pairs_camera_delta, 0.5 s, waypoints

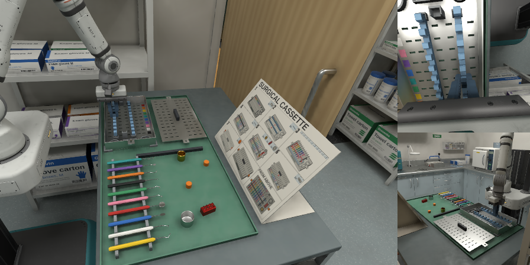R -356 -79 1041, -10 79 60, -95 10 -29, 11. Base. Camera 640, 10 -79 -60

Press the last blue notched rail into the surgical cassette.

position x=+1 y=+1 z=+2 rotation rx=-0.4 ry=+0.1 rz=-0.2 grip=-11
